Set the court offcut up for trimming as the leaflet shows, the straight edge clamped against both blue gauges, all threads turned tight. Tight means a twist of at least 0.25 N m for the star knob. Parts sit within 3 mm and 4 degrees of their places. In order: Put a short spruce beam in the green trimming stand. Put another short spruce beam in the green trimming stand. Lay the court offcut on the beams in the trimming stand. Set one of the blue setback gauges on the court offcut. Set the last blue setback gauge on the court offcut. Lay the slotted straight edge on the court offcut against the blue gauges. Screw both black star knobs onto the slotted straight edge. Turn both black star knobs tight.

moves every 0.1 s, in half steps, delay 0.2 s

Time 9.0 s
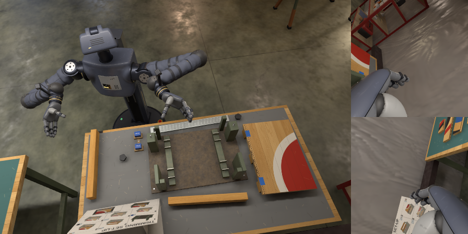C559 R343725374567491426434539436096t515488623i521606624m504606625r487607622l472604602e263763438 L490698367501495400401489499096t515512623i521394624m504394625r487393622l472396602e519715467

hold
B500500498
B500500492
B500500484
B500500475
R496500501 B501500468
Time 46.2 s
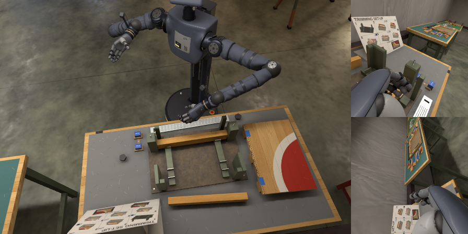C559 R413704471517491402410539481096t515488623i521606624m504606625r487607622l472604602e380742565 L498769416437567539552500585058t515490624i521417625m504417625r488416621l473415609e614718448

R504500497 B499500541
B499500549
L502500500 B499500556
L502500500 B499500563
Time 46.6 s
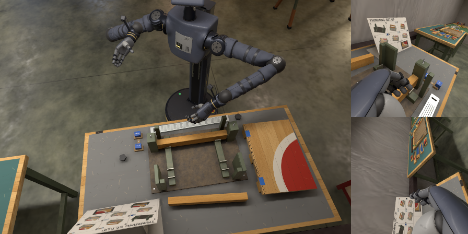C559 R423704460527491404412538471096t515488623i521606624m504606625r487607622l472604602e379742549 L513769415433567532543500590058t515490624i521417625m504417625r488416621l473415609e626717461

B499500568
L502500502 B499500573
B499500576
B499500579
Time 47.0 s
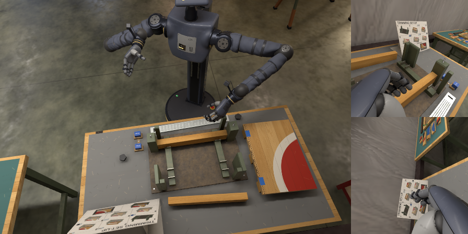C559 R442704444546491411420539455096t515488623i521606624m504606625r487607622l472604602e382742521 L539769417428567518524500597058t515490624i521417625m504417625r488416621l473415609e641717486

B499500580
B498500580
B498500579
B499500578
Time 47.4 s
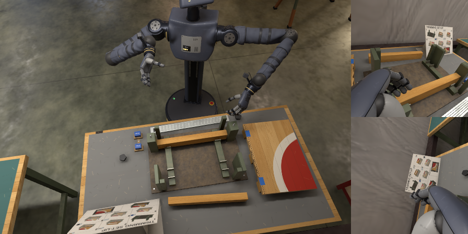C559 R470704429566491425433539437096t515488623i521606624m504606625r487607622l472604602e393742490 L570769427426567501500500600058t515490624i521417625m504417625r488416621l473415609e653717519

B499500575
B499500570
R500500500 B499500564
B499500558
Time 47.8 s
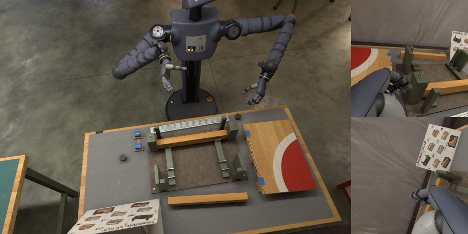C559 R499704422581491442449539423096t515488623i521606624m504606625r487607622l472604602e410742464 L597769444428567483477500597058t515490624i521417625m504417625r488416621l473415609e656717551

B499500551
B499500543
B499500535
R496500499 L498498498 B499500526
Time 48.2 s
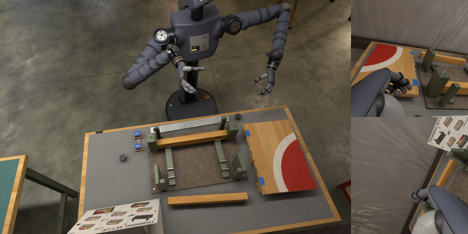C559 R521704422590491457463538415096t515488623i521606624m504606625r487607622l472604602e425742448 L614769460432567471461500592058t515490624i521417625m504417625r488416621l473415609e654717574

B500500517
R496500501 L497500496 B500500508
B504500504
B512500506
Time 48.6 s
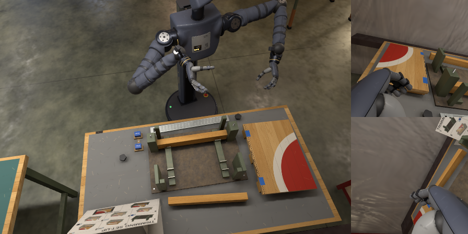C559 R530704422593491464469538413096t515488623i521606624m504606625r487607622l472604602e430742443 L620769467434567466454500589058t515490624i521417625m504417625r488416621l473415609e653717582

B522500511
B532501516
B541501521
L504502497 B548501524
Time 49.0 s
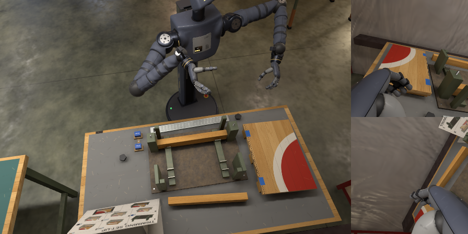C559 R535703417594491466472538412096t515488623i521606624m504606625r487607622l472604602e437742432 L624769464435567464452500588058t515490624i521417625m504417625r488416621l473415609e655718578

B554501527
R502500498 L500500500 B560502532
B564502535
B566502535
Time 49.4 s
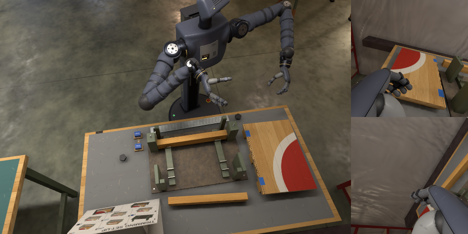C559 R554704398596491474479538410096t515488623i521606624m504606625r487607622l472604602e457742404 L640769452438567459445500584058t515490624i521417625m504417625r488416621l473415609e661717568

B567502535
R500500502 B567502536
B564502534
B560502532
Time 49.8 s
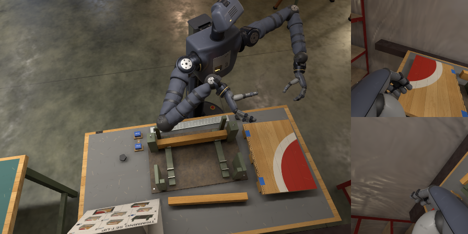C559 R583704376598491485489539408096t515488623i521606624m504606625r487607622l472604602e485742372 L662769439443567453436500577058t515490624i521417625m504417625r488416621l473415609e670717557

B556502530
B550502526
B541501521
B532501516
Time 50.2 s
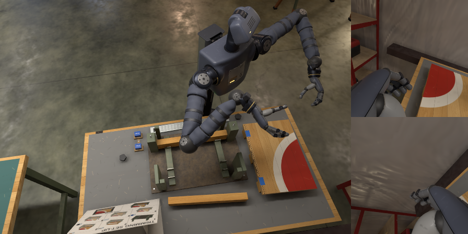C559 R611704360599491494498539408096t515488623i521606624m504606625r487607622l472604602e512742347 L682769430448567447429500570058t515490624i521417625m504417625r488416621l473415609e678717549

R493496504 L495496503 B524501512
B514500507
B505500502
hold
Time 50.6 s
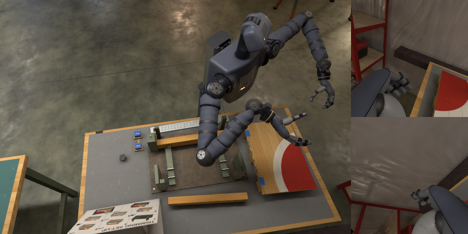C559 R625704352600491499503539408096t515488623i521606624m504606625r487607622l472604602e524742337 L693769426450567445426500567058t515490624i521417625m504417625r488416621l473415609e683717545

L496498503
R498500502
hold
hold
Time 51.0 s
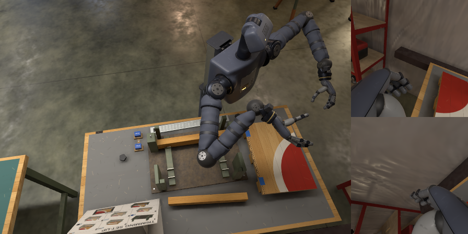C559 R624703352600491499503538408096t515488623i521606624m504606625r487607622l472604602e524742337 L693769426450567445426500567058t515490624i521417625m504417625r488416621l473415609e683718545

hold
hold
hold
R500502500
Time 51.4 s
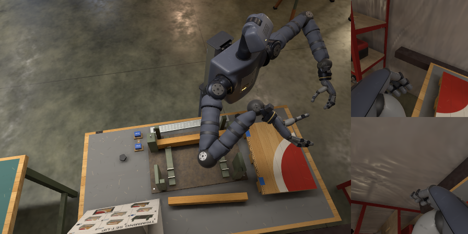C559 R625704352600491499503539408096t515488623i521606624m504606625r487607622l472604602e524742337 L693769426450567445426500567058t515490624i521417625m504417625r488416621l473415609e683718545

R502504502504498501500
R505508503508494500500
R505512505512492500500
R506516507516490499500
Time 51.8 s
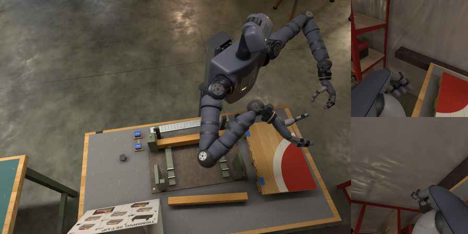C559 R625704353600492500504541409096t515488623i521606624m504606625r487607622l472604602e524743337 L693769426450567445425500567058t515490624i521417625m504417625r488416621l473415609e683718545

R506518511518488500500
R509520513522486500500
R509522514528484498500
R508522519533482500500
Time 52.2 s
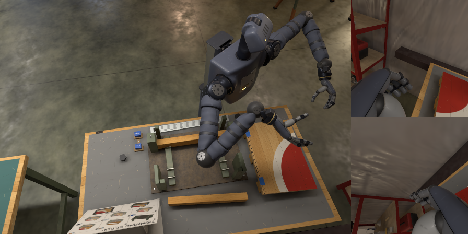C559 R626708355599491507511552415096t515488623i521606624m504606625r487607622l472604602e522745338 L693769426450567445425500567058t515490624i521417625m504417625r488416621l473415609e683718545

R504522522536482499500
R502520522542480496500
R503516524546478495500
R499510525549480492500
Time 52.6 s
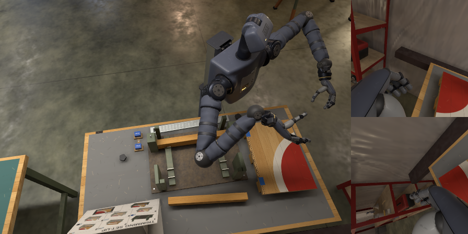C559 R628713359597486518522572434096t515488623i521606624m504606625r487607622l472604602e519749339 L693769426450567445426500567058t515490624i521417625m504417625r488416621l473415609e683718545

R497504523555480491500e476518513
R492498522561480490500e472516514
R487490519565480489500e473518516
R484480511569482486500e473520518
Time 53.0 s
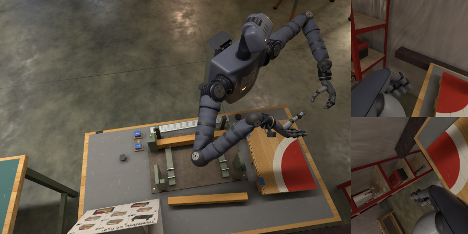C559 R628714365593471524535589472096t515488623i521606624m504606625r487607622l472604602e515754342 L693769426450567445426500567058t515490624i521417625m504417625r488416621l473415609e683718545

R482472504572484483500e471520520
R478468492576486483500e472520522
R473462479580488482500e470518522
R469456468582490481500e470516522
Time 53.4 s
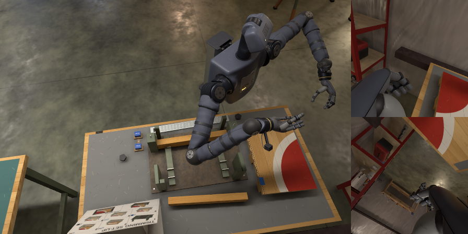C559 R624708366586451514545586526096t515488623i521606624m504606625r487607622l472604602e508758346 L693769426450567445426500567058t515490624i521417625m504417625r488416621l473415609e683717545

R466454452586492481500e470516522
R462458434589494478500e468514525
R459464419591498477500e466514525
R455472407591500477500e468512525
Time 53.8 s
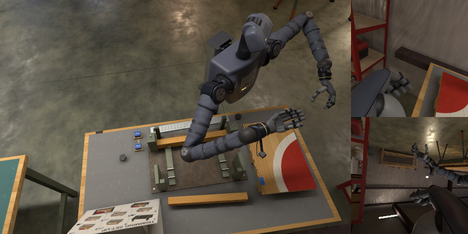C559 R616698356578440483551545573096t515488623i521606624m504606625r487607622l472604602e501761351 L693769426450567445426500567058t515490624i521417625m504417625r488416621l473415609e683717545

R450484396593502477500e467510527
R446496386593504477500e467506527
R442512383595508477500e467504527
R439528382595510477500
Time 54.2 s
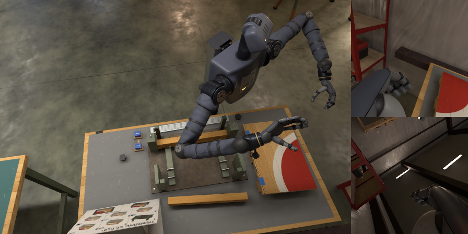C559 R606694333569455443553478582096t515488623i521606624m504606625r487607622l472604602e494762357 L693769426450567445426500567058t515490624i521417625m504417625r488416621l473415609e683717545

R438542384593510477500
R437558390591512477500e470496522
R435572403592512479500e472496524
R436582415590512480500e472494524
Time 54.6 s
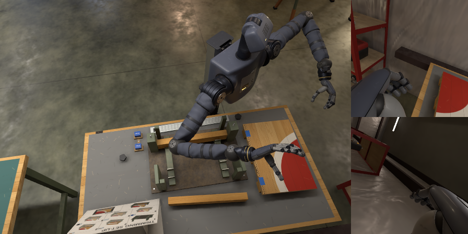C559 R592702306559495420548423541096t515488623i521606624m504606625r487607622l472604602e486761362 L693769426450567445426500567058t515490624i521417625m504417625r488416621l473415609e683718545

R439588431588514480500e472490522
R442592444586514483500e475488517
R445592462584514483500
R449592478581514486500
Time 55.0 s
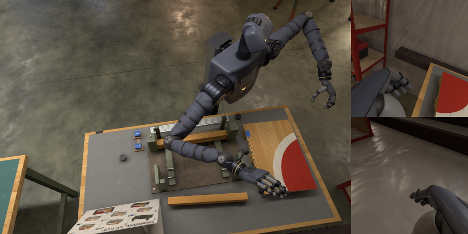C559 R578723288555541427536410477096t515488623i521606624m504606625r487607622l472604602e480759367 L693769426450567445426500567058t515490624i521417625m504417625r488416621l473415609e683718545

R449588492577514486500
R443578501571514488500
R432562508559514488500e477496529
R425544513545512491500e477498535
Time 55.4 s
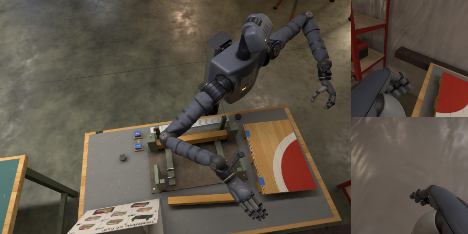C559 R566744285555571456522437425096t515488623i521606624m504606625r487607622l472604602e475757371 L693769426450567445426500567058t515490624i521417625m504417625r488416621l473415609e683718545

R426532519538510494500e479502537
R429524523534508495500e480500535
R433518524529508494500e480498535
R440512526527506494500e480498533
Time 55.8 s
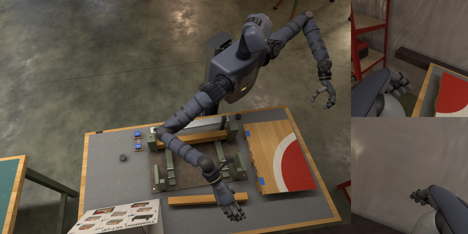C559 R550754289557579477511465407096t515488623i521606624m504606625r487607622l472604602e470757379 L693769426450567445426500567058t515490624i521417625m504417625r488416621l473415609e683717545

R447508529524502495500e482494530
R451504530522502496500e484494530
R455500530520502496500e485492527
R460498526515500495500e487492525
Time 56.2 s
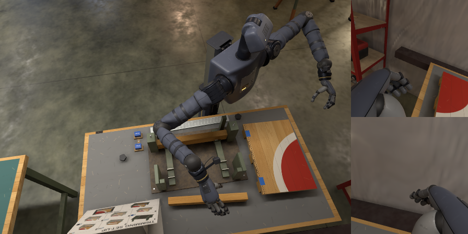C559 R537756296560579491506484402096t515488623i521606624m504606625r487607622l472604602e466757386 L693769426450567445426500567058t515490624i521417625m504417625r488416621l473415609e683718545

R468496523513500495500e490494520
R474496522512500498500e491494516
R479496518508500498500e493494514
R483496516506498499500e494494511
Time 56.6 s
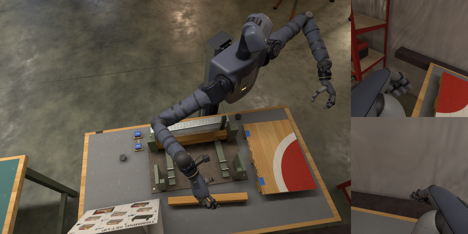C559 R529756302563577499505495400096t515488623i521606624m504606625r487607622l472604602e464755391 L693769426450567445426500567058t515490624i521417625m504417625r488416621l473415609e683718545

R488494511504498497500e496494509
R493498506504500499500
R496498503502500500500
hold
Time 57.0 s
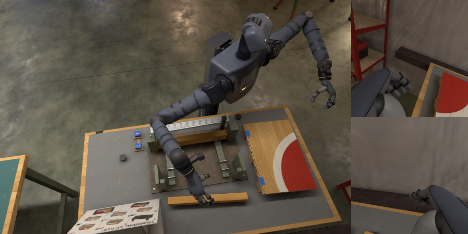C559 R526755305564577503506499400096t515488623i521606624m504606625r487607622l472604602e463754393 L693769426450567445426500567058t515490624i521417625m504417625r488416621l473415609e683717545

R500500500
hold
Rt500501500i500499500m500499500r500499500
R512504500t500509501i500491501m500491500r500491500l500493504
R533512500t500511501i500487501m500488500r500488500l500491505
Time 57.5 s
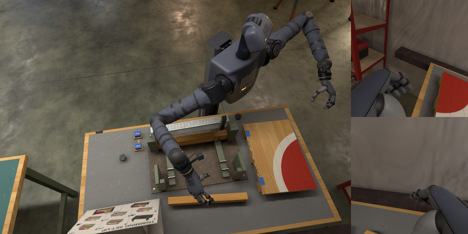C559 R526755305564577504506500400096t515488623i521605624m504606625r487607622l472604602e463754394 L693769426450567445426500567058t515490624i521417625m504417625r488416621l473415609e683717545

R550530496t500515501i500486501m500488500r500488500l501491504
R561554490t500513500i500488500m500488500r500488500l501490504
R555566489t500511500i500495500m500488500r500489500l500492503
R536566489t500509500i500496500m500497500r500493500l500493502
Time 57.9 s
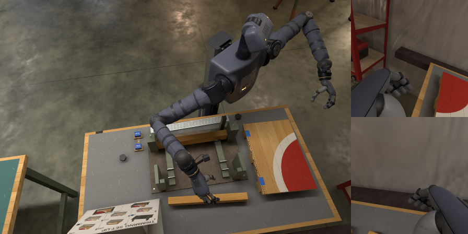C559 R536761304564577504506500400072t515504624i521589626m504592625r488592622l473594607e463754391 L693769426450567445425500567058t515490624i521417625m504417625r488416621l473415609e683717545

R516570489t500503500i500497500m500497500l500495501e500502500
R502580491t500507500i500496500m500498500r500498500e500506508
R484590499t501516498i500491499m500494499e500518522
R464598505t500503500i500498500m500499500e501526535
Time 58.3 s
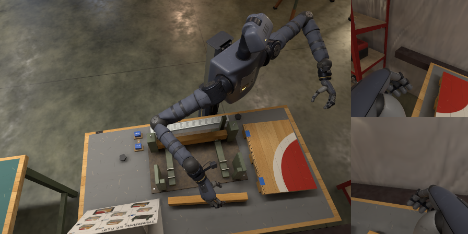C559 R541778302564577504506500400059t515511624i521584626m504586625r488585622l472586610e464755391 L693769426450567445425500567058t515490624i521417625m504417625r488416621l473415609e683718545

R451596510t500494500i500501500m500499500e500528543
R446586515
R450568514
R461546510
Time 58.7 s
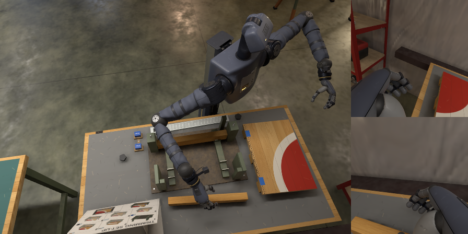C559 R531798304564576504506500400055t515513624i521582625m504583625r488584622l472585610e464761399 L693769426450567445426500567058t515490624i521417625m504417625r488416621l473415609e683717545

R479524506
R493508504
R498502500
hold
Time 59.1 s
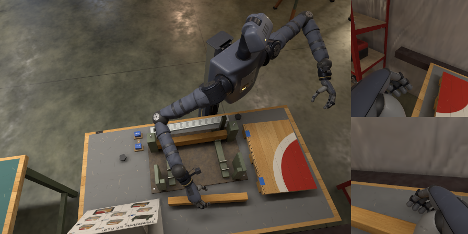C559 R526805305564576504506500400058t515511624i521583625m504583625r488584622l472585610e465764403 L693769426450567445426500567058t515490624i521417625m504417625r488416621l473415609e683717545

hold
R502508500
R504522501
R507534503500502500500
R509540502
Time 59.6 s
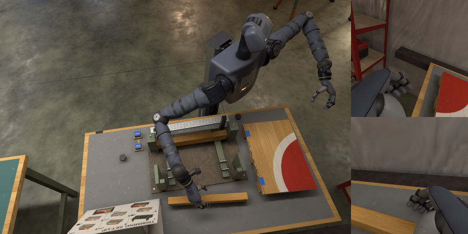C559 R526807305564576504506500400058t515511624i521583625m504583625r488584622l472585610e466765403 L693769426450567445426500567058t515490624i521417625m504417625r488416621l473415609e683717545

R506538501
R506534501t500502500i500499500m500499500r500499500l500501499
R506530501t500510500i500491500m500491500r500491500l500493499e503506495
R504526501t500513500i500488500m500488500r500488500l500489500e503504495
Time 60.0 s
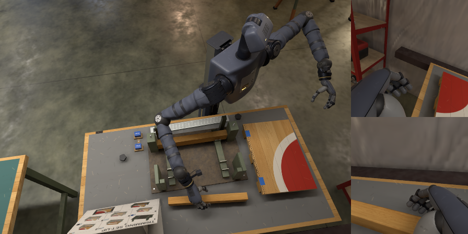C559 R528815306564576503505500400057t515511624i521583625m504583625r488584622l472586610e468768403 L693769426450567445426500567058t515490624i521417625m504417625r488416621l473415609e683717545

R504518501t500512500i500488500m500488500r500488500l500488500
Rt500510500i500490500m500490500r500489500l500489500
Rt500500499i500499500m500500499r500496500l500495500
Rt501514496i500494498m500499498
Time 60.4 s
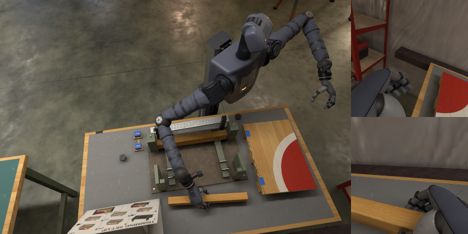C559 R529819306564576503505499400035t515522625i521571626m504571626r488571622l472572609e468769402 L693769426450567445426500567058t515490624i521417625m504417625r488416621l473415609e683717545

Rt502528491i499489496m500496497r500496499
Rt503532490i499486496m500493498l500499500
Rt502532489i499483495m500491498l500498500
Rr501495498
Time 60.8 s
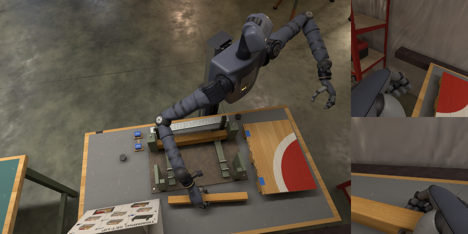C559 R529819306564577503505500400033t516523624i521571625m504571624r487571622l472571609e468769402 L693769426450567445425500567058t515490624i521417625m504417625r488416621l473415609e683718545

Rl501497500
hold
Rr500496499
R500488498
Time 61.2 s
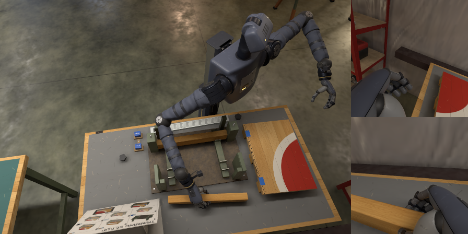C559 R528819306564577503505500400032t516523624i520570625m504570625r488570621l472570609e468769402 L693769426450567445426500567058t515490624i521417625m504417625r488416621l473415609e683718545

R500468498
R503446495500500500500
R505430493
R509418482500496500500
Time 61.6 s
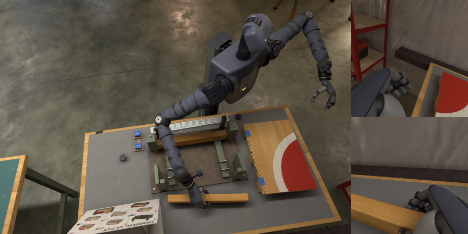C559 R529814305564577503505500400032t516524624i520571625m504571625r487570621l472569610e467766402 L693769426450567445426500567058t515490624i521417625m504417625r488416621l473415609e683718545

R516408470500494500500
R516402468500492500500
R510396480500492500500t500531489l500498499
R500394500500492500500e491470484
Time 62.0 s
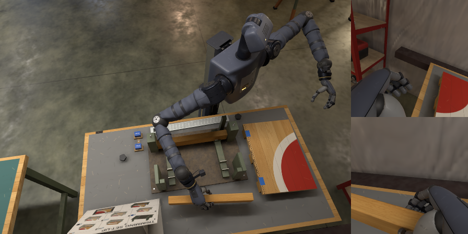C559 R531795300564577506509500400032t516524624i520571625m504570625r487570621l472569610e465760395 L693769426450567445425500567058t515490624i521417625m504417625r488416621l473415609e683718545

R490398520500492500500e490476500
R484412532500492500500e496500511
R484430532500492498500e504518511
R481440537500494498500e503518516
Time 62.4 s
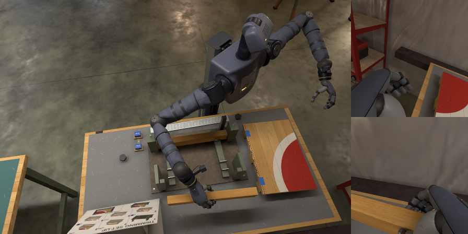C559 R530773303563577510515500401032t516523624i520571625m503570625r487570621l472569609e463756394 L693769426450567445426500567058t515490624i521417625m504417625r488416621l473415609e683717545

R477440549500494500500e497508525
R475444570500492500500e494508540
R475456589500492500500e499520553
R475476599500492500500e514548560
